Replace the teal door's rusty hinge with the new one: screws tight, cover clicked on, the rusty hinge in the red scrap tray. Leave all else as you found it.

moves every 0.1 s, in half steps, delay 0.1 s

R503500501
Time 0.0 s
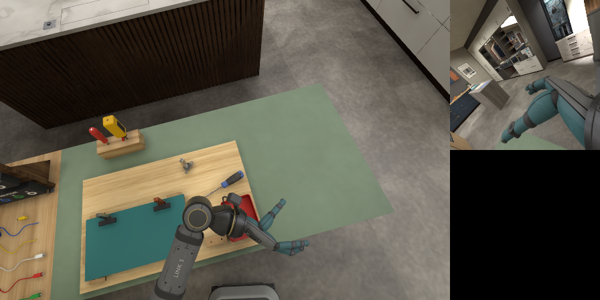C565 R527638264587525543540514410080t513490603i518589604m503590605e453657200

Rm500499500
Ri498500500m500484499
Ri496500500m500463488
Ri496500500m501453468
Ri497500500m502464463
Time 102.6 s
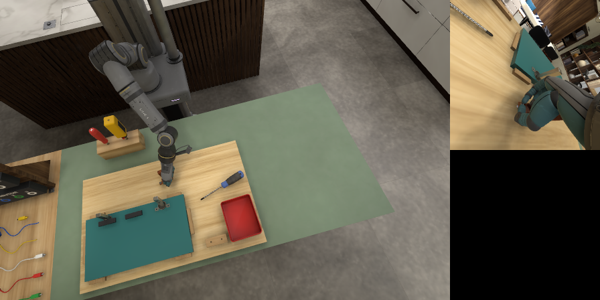C565 R424723320485599503481500402000t515529591i516546592m506537563e394627391

Rt500503498i500497498m500500498
Rm500500497
Rt501504498i501496498
R497496499t500503499i500497499m500500497
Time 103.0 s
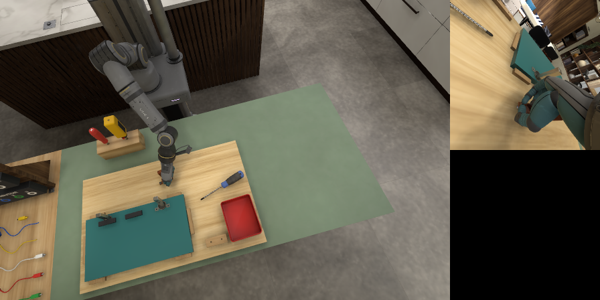C565 R424723320485599503481500402000t515529590i516546592m506537560e394627391

R497492499m500500497
R497486499
R500480500
R500478500
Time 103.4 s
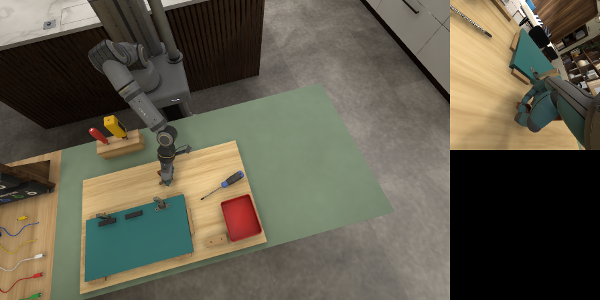C565 R423722320485599503481500402000t515529591i515546592m506537557e394626392

R500476500
R497474499
R497474499
R497480499
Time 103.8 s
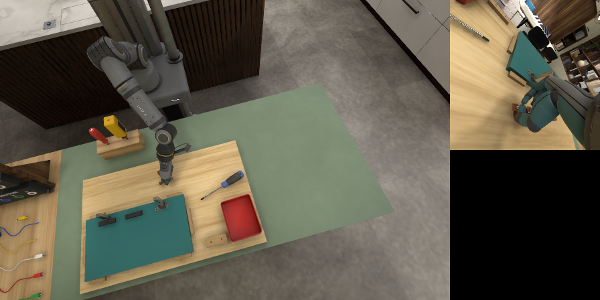C565 R424718320485599503481500402000t514529591i515546592m506537557e393624393

hold
R500492500
R500496500
hold
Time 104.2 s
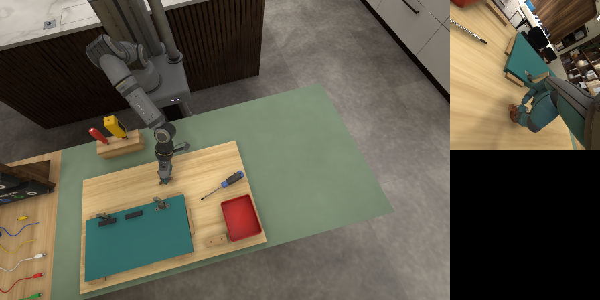C565 R424716320485599503481500402000t514529591i515546592m506537557e393623394

hold
R500476500
R498452496500498500500
R498428483500496500500
R497422461500492500500
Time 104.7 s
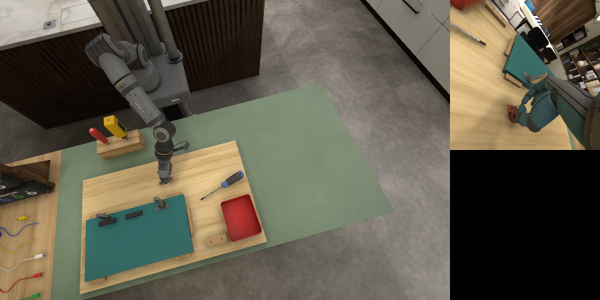C565 R424713319485599503482500402000t514529591i515546592m506537557e392621396

R499444421500484500500
R500476385500476500500
R500502362500472500500
R497518361500472500500e495604421
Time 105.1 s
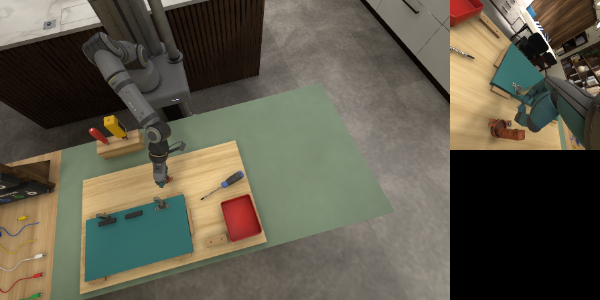C565 R424704308485599502490501400000t514529591i515546592m506537557e390627390

R495534392498478501500
R494546429t501503499i501497498
R497546463497492499500t501504498i501496497m500500499
R499536485t501505498i501495497m500500498
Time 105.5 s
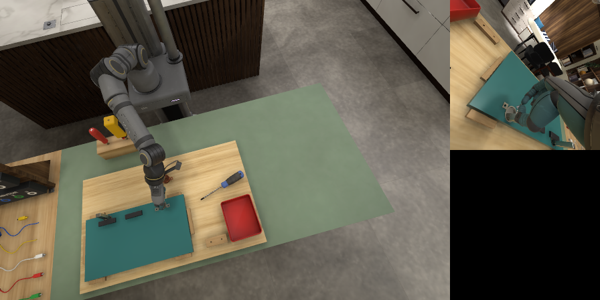C565 R424709291484599500501501400000t515529591i516545592m506537557e391640382

R500522496t500504499i500497498
Rt500503499m499500500
Rm500500501
hold
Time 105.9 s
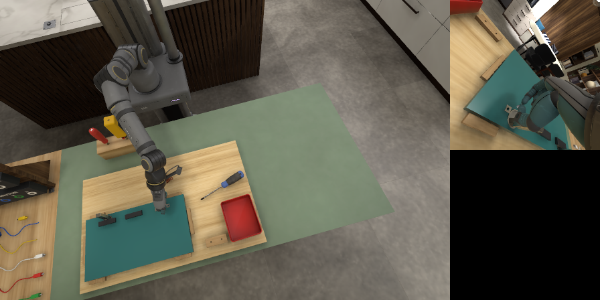C565 R424713290484599500503500400000t515529591i516545592m505537556e391641381

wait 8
R498500501
hold
hold
hold
R498506501
R498514501
R499520503
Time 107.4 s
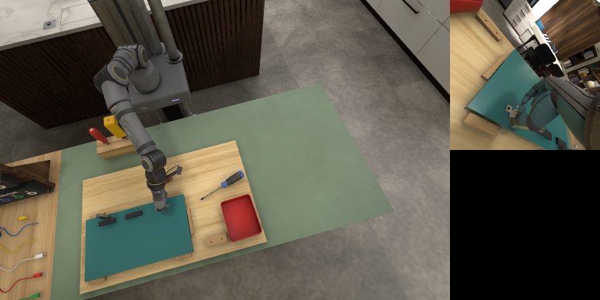C565 R424714290484599500502500400000t515529591i516545592m506537557e391641381

R500524500
R500520500
R500516500
hold
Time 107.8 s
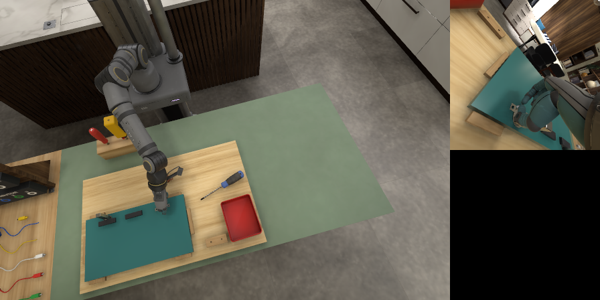C565 R424717291484599500502500400000t515529591i516545592m506537557e391643381

hold
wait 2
R498500501
R498502501
R498506501
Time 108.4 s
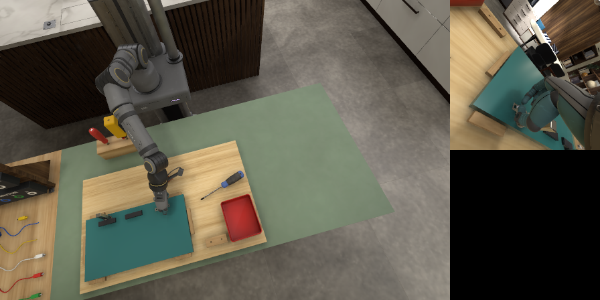C565 R424718291484599500502500400000t515529591i516545592m506537557e391643381

R500506500
R500508500
hold
R499506498
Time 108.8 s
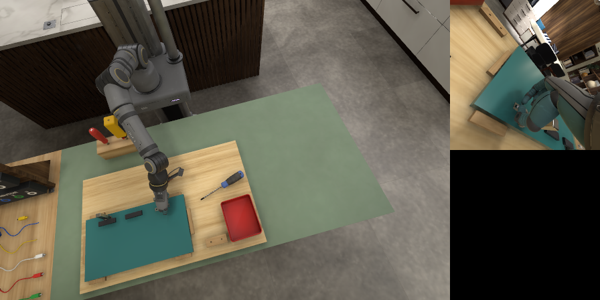C565 R424719291484599499502500400000t515529591i516545592m506537557e392643381

hold
hold
Rt501504499
Rt501504498
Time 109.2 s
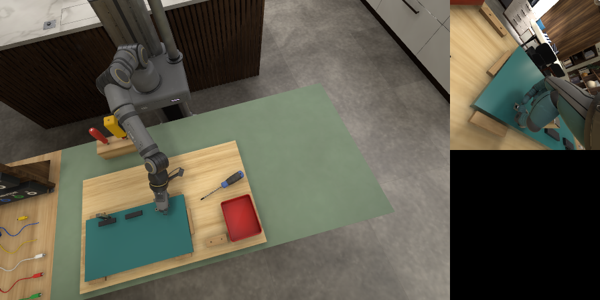C565 R424719290485599499502500400000t515529590i516546592m506537557e392643380

Rt501505498i501496498m500500499
hold
R498504501m500501498
hold
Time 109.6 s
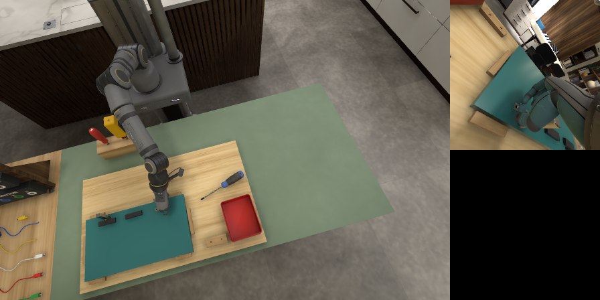C565 R424719290485599499502500400000t515529590i516546592m506537556e392643380

hold
R498502501
R497498499
R497496499
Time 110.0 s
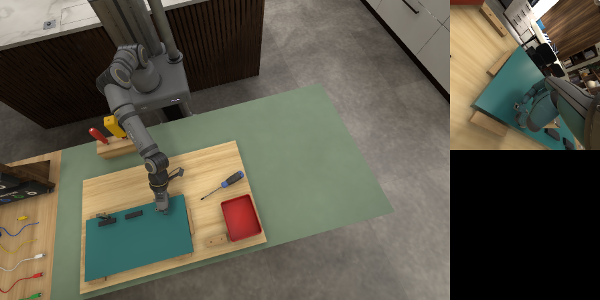C565 R424719291484599499502500400000t515529590i516546592m506538555e392643380

R497494499
R498492501
Rt500503499i500497499m500500501
hold
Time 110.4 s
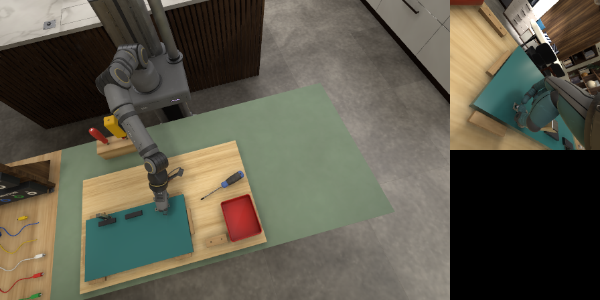C565 R424718291484599500502500400000t515529591i516546592m506538555e392643381

Rm500499502
hold
hold
R500486500
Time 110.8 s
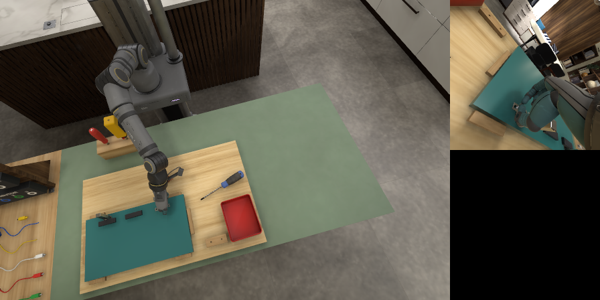C565 R424718291484599500502500400000t515529591i515546592m506537556e392643381

R500476500
R500470500
R498472501
R498480501
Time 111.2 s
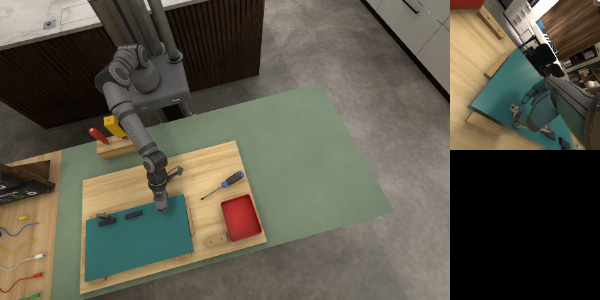C565 R424715291484599499502500400000t515529591i515546592m506537556e391641381

hold
R499494498
hold
hold
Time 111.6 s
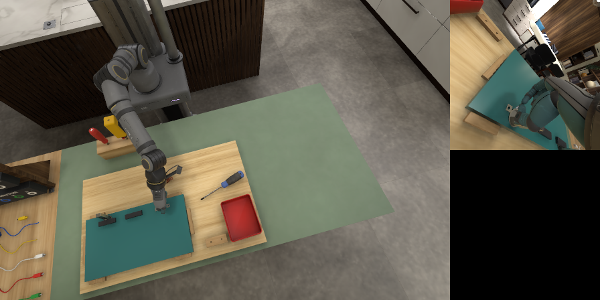C565 R424713291484599500502500400000t515529591i515546592m506537556e391641382

hold
hold
R499508498
R501516497
R501524497
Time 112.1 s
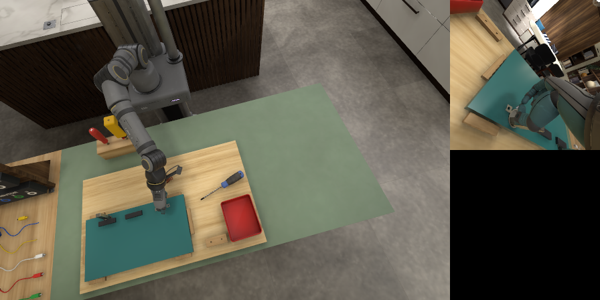C565 R424714290484599500502500400000t515529591i515546592m506537556e391641381

R502524499
R500520500
R498514501
R498508501
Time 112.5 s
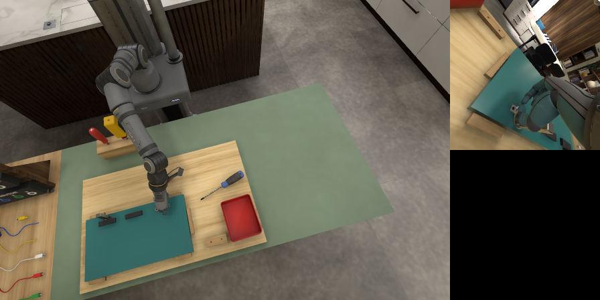C565 R424717290484599499502500400000t515529591i515546592m506537556e392643381

hold
hold
hold
R499502498
R499504498
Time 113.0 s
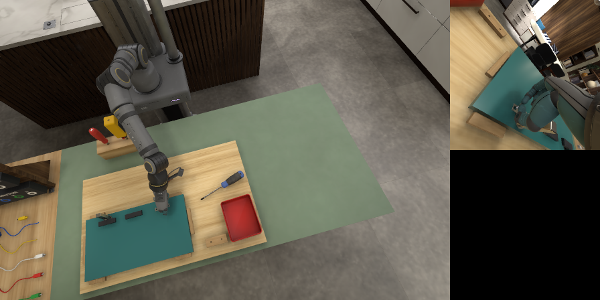C565 R424718290484599500502500400000t515529591i515546592m506537556e392643381

R499506498
R498508501
R498508501
R498508501
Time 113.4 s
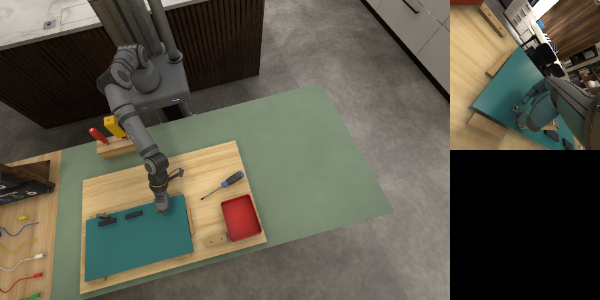C565 R424719290485599499502500400000t515529591i516546592m506537556e392643380

hold
hold
Ri501496498
Rt501504499
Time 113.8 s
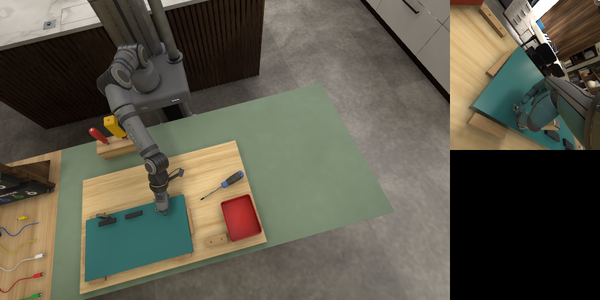C565 R424719290485599499502500400000t515529590i516546592m506537556e392644380

R498506501i501495498m500500499
hold
Rm500501498
Rt501505498
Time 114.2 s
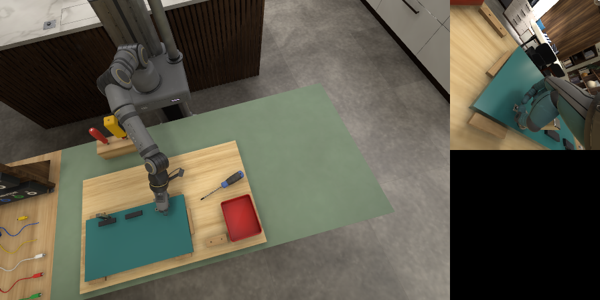C565 R424719290485599499502500400000t515529591i516545592m506537555e392644380

hold
R498504501
R498500501
R498498501
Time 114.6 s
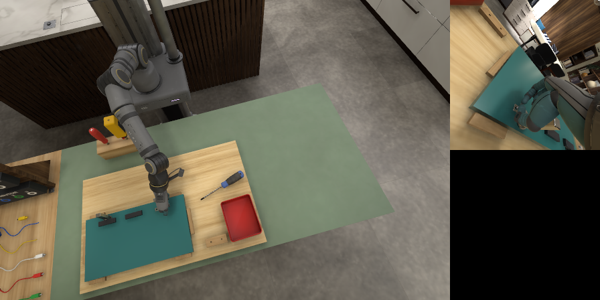C565 R424719290485599499502500400000t515529591i516545592m506538554e392644380

R498496501
R498494501
Rt500503499i500496498
Ri500497498m500499501
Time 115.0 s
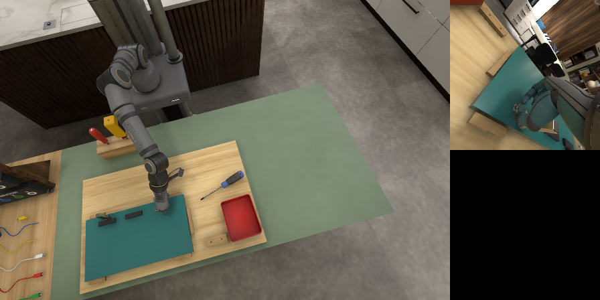C565 R424718290484599500502500400000t515529591i516545592m506538554e392643381

Rm500499502
hold
hold
R499486498
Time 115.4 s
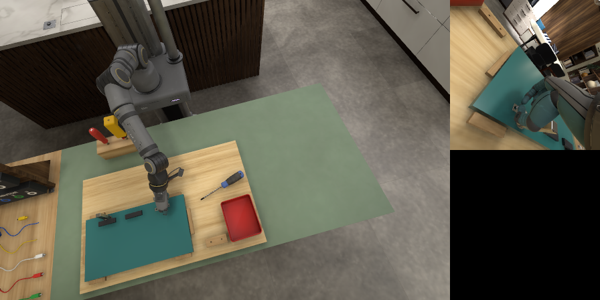C565 R424718290484599500502500400000t515529591i516545592m506537556e392643381

R500476500
R500470500
R498472501
R497480499
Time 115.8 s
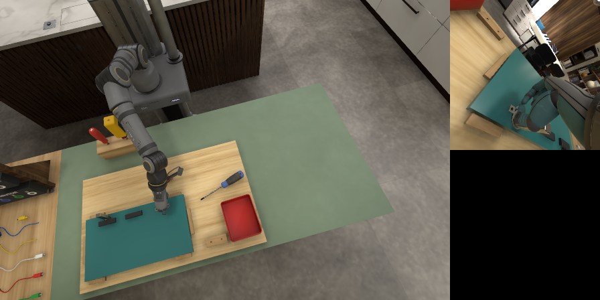C565 R424715290485599499502500400000t515529591i516545592m506537556e392641381

hold
R500494500
R500496500
hold
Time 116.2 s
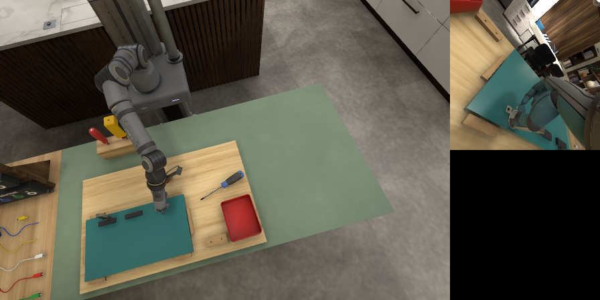C565 R424713290484599500502500400000t515529591i516545592m506537556e392641381

hold
R501508502e495506496
R501516502
R501524502
R498524501
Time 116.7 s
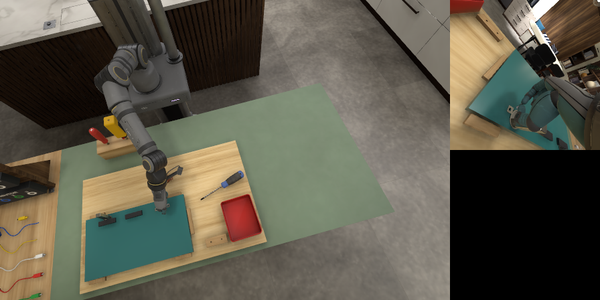C565 R424715290485599500502500400000t515529591i516545592m506537556e391642381

R498520501
R498514501
hold
R500504500
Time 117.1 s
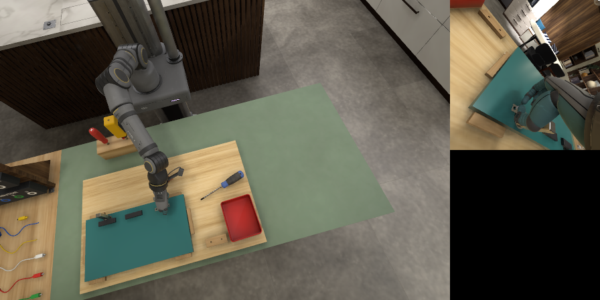C565 R424718290484599499502500400000t515529591i516545592m506537556e391643380

hold
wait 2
R498502501
R498504501
R498506501
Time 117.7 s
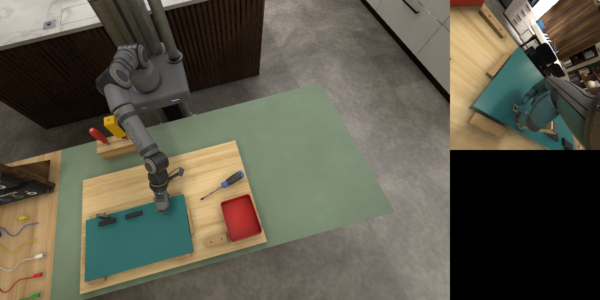C565 R424718290484599499502500400000t515529591i516545592m506537556e392643380

R500506500
R500506500
R500506500
hold
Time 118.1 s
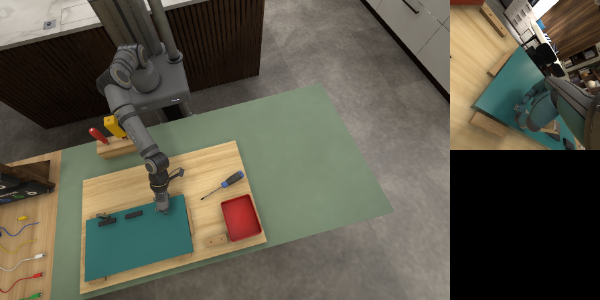C565 R424719290484599500502500400000t515529591i516545592m506537556e392644380

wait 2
Rt500502499i500498499
Rt500500501i500499500
Rt500499500i500501500
Rt500498500i500502500
Rt500497500i500503500
R497498499t500496500i499504500
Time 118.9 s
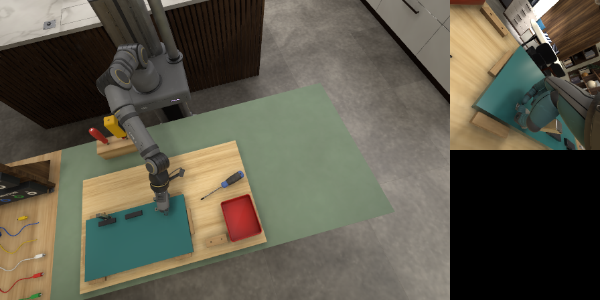C565 R424720290484599500502500400002t515527591i516547592m506537556e392644380

Rt500494500i499508500m500500502
Rt500497499i499507499m500500504
Rt500499499m499500505
hold
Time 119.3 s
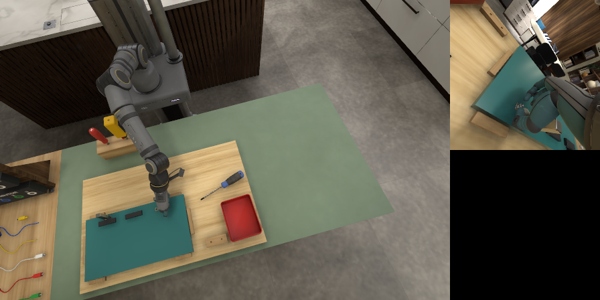C565 R424720290484599500502500400010t515523590i514555592m506536560e392644380

hold
Rm500500501
Ri500499500
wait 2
R500476500
R499448503
R497410506500496500500
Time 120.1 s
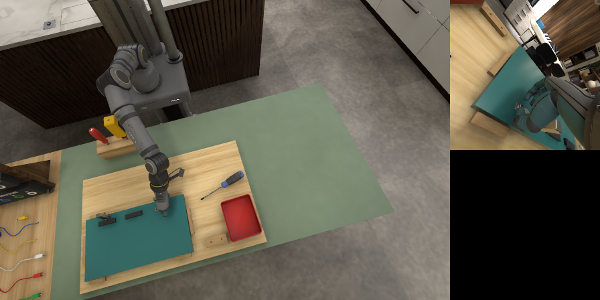C565 R424718290484599499502500400009t515524590i515555592m505536562e392643381

R492384515501488497500
R478388543504466491500
R465412575506444486500e390416562
R453458599507428483500e364434567
